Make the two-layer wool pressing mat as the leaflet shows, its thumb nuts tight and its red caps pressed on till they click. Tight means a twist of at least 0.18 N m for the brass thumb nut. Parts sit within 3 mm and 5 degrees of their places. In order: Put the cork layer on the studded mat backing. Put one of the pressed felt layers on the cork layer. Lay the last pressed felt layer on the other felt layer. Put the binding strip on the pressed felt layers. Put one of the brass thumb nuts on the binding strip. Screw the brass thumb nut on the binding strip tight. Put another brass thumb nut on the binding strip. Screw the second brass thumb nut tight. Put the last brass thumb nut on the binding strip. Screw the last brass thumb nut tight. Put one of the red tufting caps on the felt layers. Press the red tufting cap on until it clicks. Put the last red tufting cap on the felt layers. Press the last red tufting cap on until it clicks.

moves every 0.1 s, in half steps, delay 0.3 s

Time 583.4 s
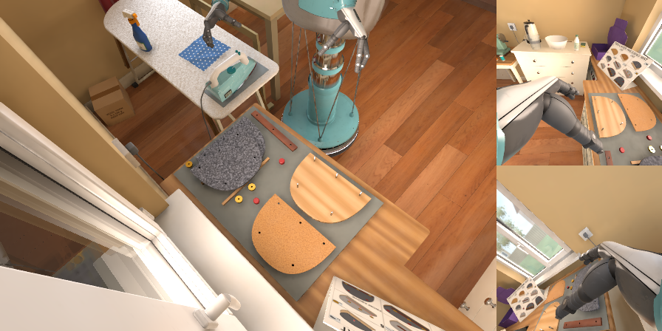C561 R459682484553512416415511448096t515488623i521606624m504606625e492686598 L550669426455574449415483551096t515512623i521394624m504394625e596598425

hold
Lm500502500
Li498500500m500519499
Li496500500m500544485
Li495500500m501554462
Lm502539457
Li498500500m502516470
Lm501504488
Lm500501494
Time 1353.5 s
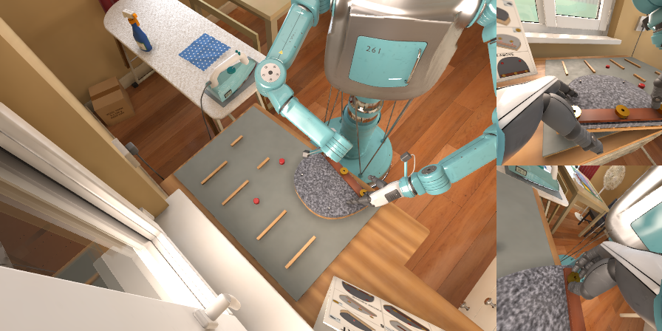C561 R543743393500600500525500597018t514530624i524563625m505562624e498672417 L567745354452571552570495572071t515513623i515396624m506457574e667691381

R498500501501606497500
R500502500499606498500e440494575
R500502500499606498500 Lm500498506
R500500500502600499500
R500502500502594499500
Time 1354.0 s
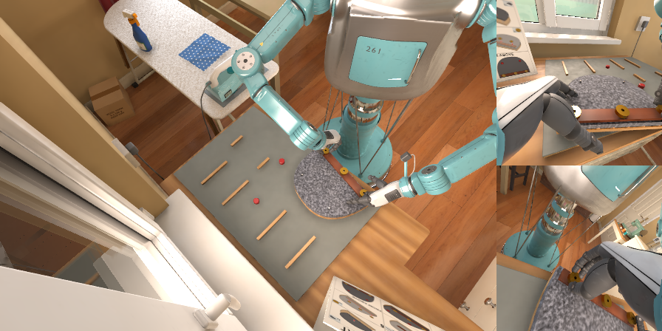C561 R543743393499600500594501534017t514530624i524563625m505562624e481674433 L567745354452571552570495572071t515513623i515396624m506457574e667692381

R501502502499590498500e478514558 Lm499498505
R502502504499588498500e489548568
R503502501499590498500e507576569
R503502501500598500500
R500500500499598498500
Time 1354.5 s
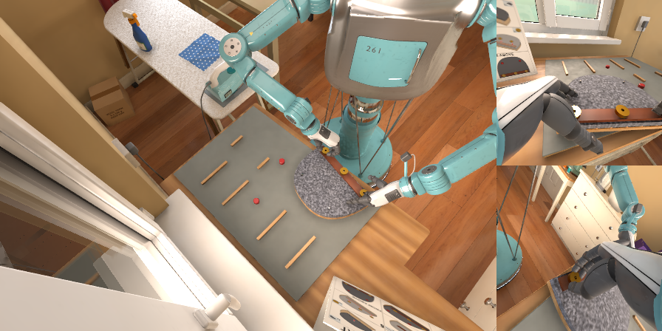C561 R543743394499600500587501450017t513530624i524563625m505562625e471673449 L567745354452571552570495572071t515513623i515396624m506457574e667691381

R501500497499576498500
R501500497498548501500
R501500497498524501500
Lm501498506
hold
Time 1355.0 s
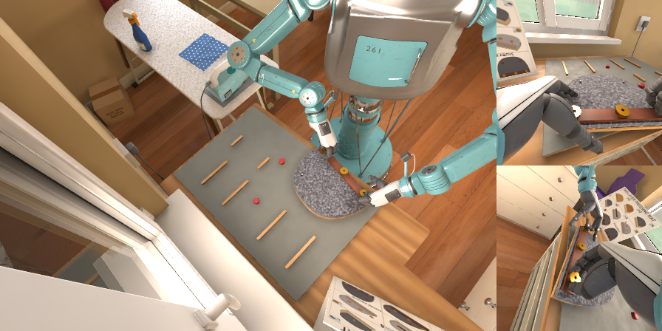C561 R543743394500600500529500404017t513531624i524563625m505563625e476689460 L567745354452571551570495572071t515513623i515396624m505457574e667691381

hold
Rt507527489
hold
hold
hold
Lm499499505
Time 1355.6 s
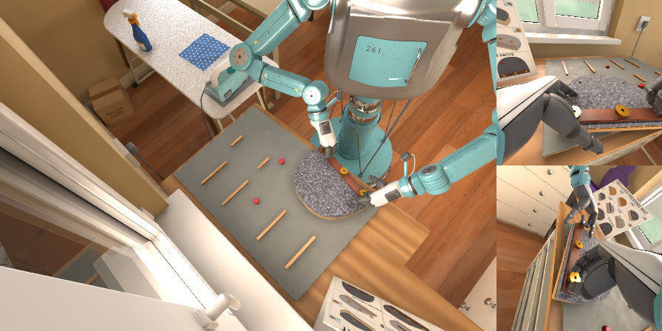C561 R543743394500600499523499403017t514531624i524563625m505563625e477692460 L567745354452571551570495572071t515513623i515396624m507457574e667691381

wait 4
Lm500499506
hold
R502500499502504499500
R501500497502512499500
R501500497500518500500t504527489i497486495
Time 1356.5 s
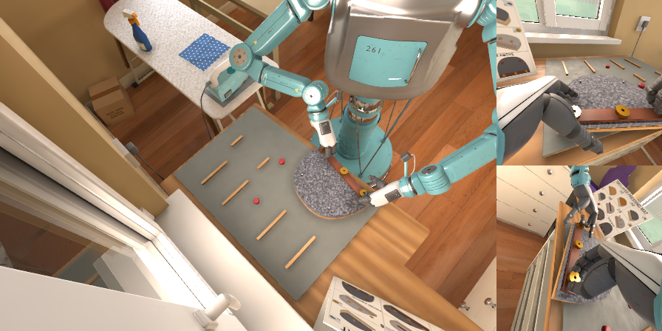C561 R542743394500600499523499403017t515530624i524563625m505562625e477692460 L567745354452571551570495572071t515513623i515396624m506457574e667691381

R502500499500520500500 Lm500498505
R501500497500514500500
hold
R501500497500502500500
hold
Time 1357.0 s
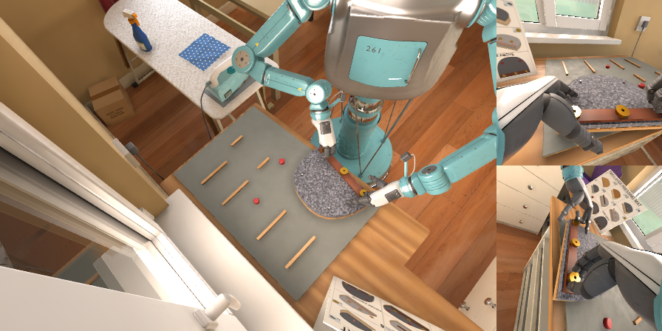C561 R543743394500600500510500401017t515531624i523564625m505562625e479694460 L567745354452571551570495572071t515513623i515396624m506457574e667691381

hold
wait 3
R501500497500508500500
R501500497500516500500
R501500497500518500500 Lm499498505
R501500497502518499500t503527489
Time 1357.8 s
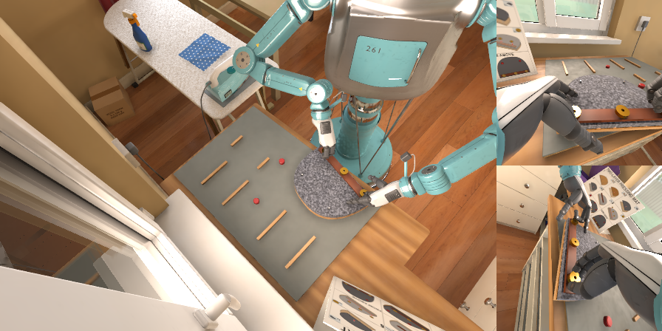C561 R543743394500600499508499400017t515530624i523564625m505562625e480695460 L567745354452571551570495572071t515513623i515396624m506457574e667691381

hold
R499500498500504500500 Lm500498505
hold
hold
hold
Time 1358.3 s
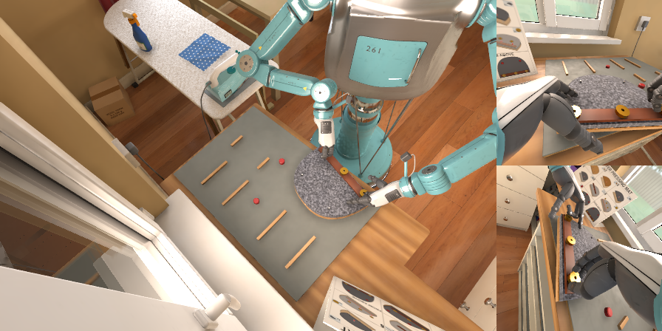C561 R543743394500600500496500400017t514531624i523564625m505562625e482698459 L567745354452571551570495572071t515513623i515396624m506457574e667691381

hold
R501500497500502500500
R501500497500508500500
R499500498502516499500
R499500498502520499500 Lm501498505
R499500498500518500500
R499500498501510502500
R499500498501504502500
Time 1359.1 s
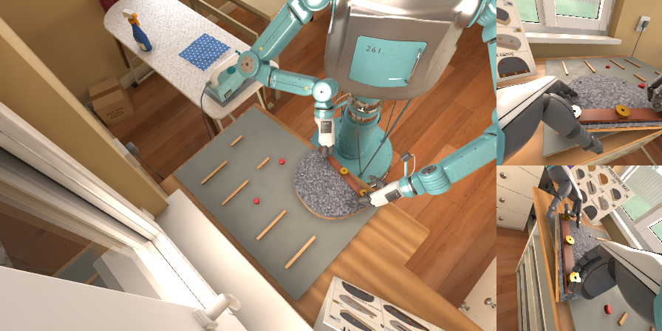C561 R543743394501600500490500401017t514531624i523564625m505562625e484699459 L567745354452571551570495572071t515513623i515396624m506457574e667691381

hold
hold
hold
Lm499499505
hold
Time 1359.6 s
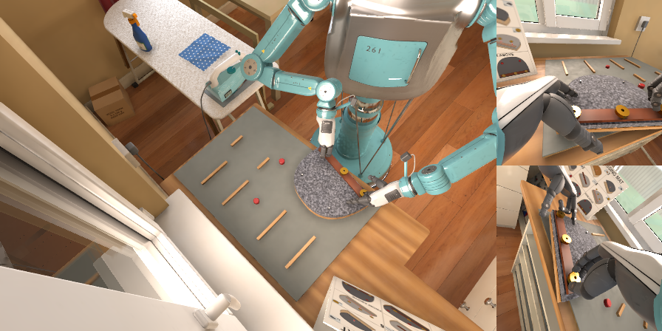C561 R543743394500600500481500402017t514531624i523564625m505562625e486701458 L567745354453571552570495572071t515513623i515396624m507457574e667691381

R499500498500504500500
R499500498500512500500
R499500498502518499500
R499500498502518499500
R499500498500516500500
Lm499499506
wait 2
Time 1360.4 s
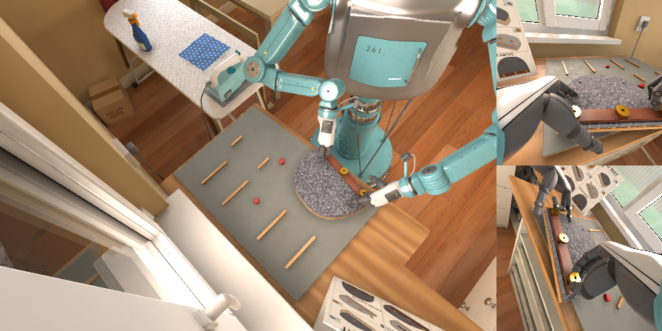C561 R543743394500600500471500404017t514531624i523564625m505562625e488704458 L567745354452571552570495572071t515513623i515396624m506457574e667691381

hold
hold
R499500498502508499500
R499500498502516499500
R499500498500520500500 Lm501498505
R499500498500518500500
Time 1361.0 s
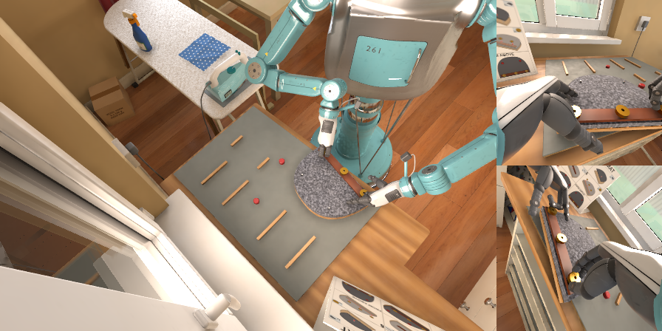C561 R543743394500600500467500405017t514531624i523564625m505562625e489704457 L567745354452571551570495572071t515513623i515396624m505457574e667691381

R499500498500512500500
hold
hold
hold
hold
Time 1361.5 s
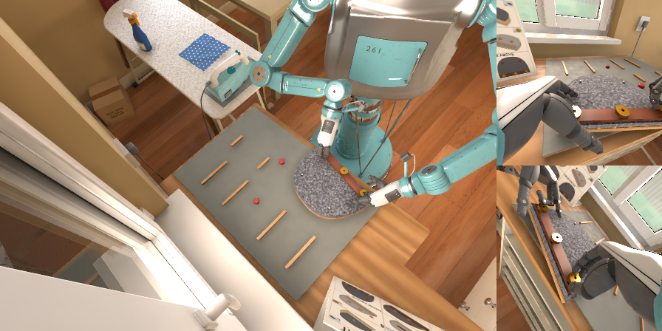C561 R543743394500600499455500411017t514531623i523564625m505562625e493707456 L567745354452571551570495572071t515513623i515396624m507457574e667691381

hold
R499500498502508499500
R499500498502516499500
R499500498500518500500t505527490i498485494m501489495
R499500498500518500500
R499500498500512500500
Lm499498504
hold
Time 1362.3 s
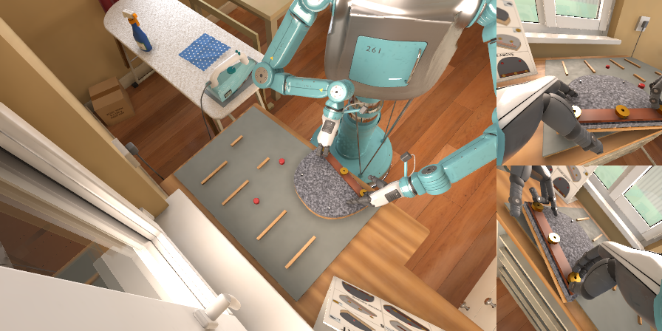C561 R543743394500600500448500415017t513531624i524564625m506563625e496709455 L567745354452571552570495572071t515513623i515396624m507457574e667691381

hold
Rt507527489 Lm500499505
hold
hold
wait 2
Lm500499506
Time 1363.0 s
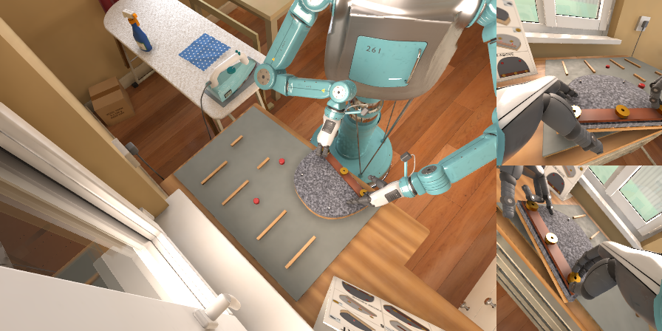C561 R543743394500600500443500418018t513530624i524563624m507563625e497710455 L567745354452571552570495572071t515513623i515396624m506457573e667691381

R499498498500502500500t508527489m499488495
R499498498500508500500
R499498498500516500500
R499500498502520499500
R501500497502518499500
R500500500500512500500
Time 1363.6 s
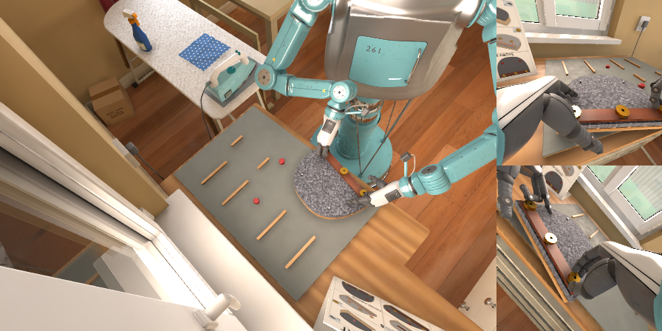C561 R543743394500600499441500420018t514530624i524563625m507563625e498710455 L567745354452571551570495572071t515513623i515396624m506457574e667691381

R500498500
hold
hold
hold
hold
R501500497500508500500
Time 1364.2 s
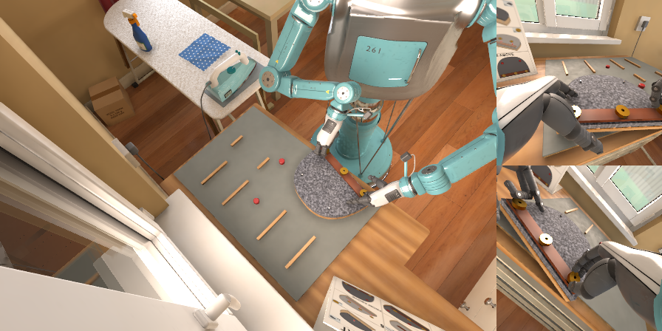C561 R543743394500600500432500426018t514531624i524564625m507563625e502712454 L567745354452571551570495572071t515513623i515396624m506457574e667691381

R504498494500516500500e535520504
R514492487497516497500e591554540
R504496494499518498500e632570574
R492502501501516502500t510528489e604546561 Lm500498505
Re545516526
hold
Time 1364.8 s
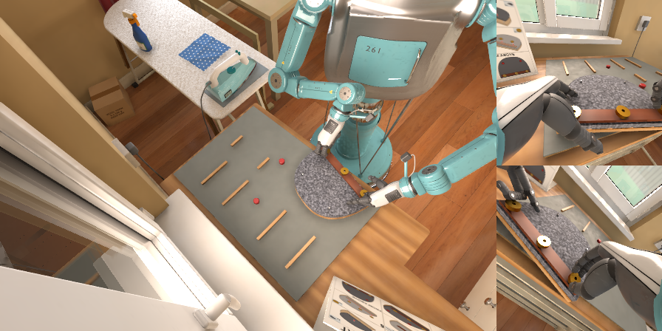C561 R544742393501600499426500433018t513530624i524562624m506563625e510717457 L567745354452572551569495572071t515513623i515396624m506457574e667691381

hold
Lm500499505
hold
hold
R496500500500510500500
R496500500500516500500
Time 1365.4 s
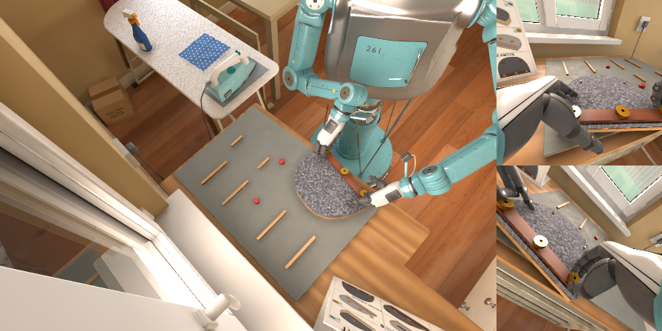C561 R543743394500600500423500436018t516530624i524563624m507562625e523723465 L567745354452571551570495572071t515513623i515396624m506456574e667691381

R497500497501520502500e531504495
R497500497501520502500e539506500 Lm499500505
R496500500500514500500
R496500500
Lm500499504
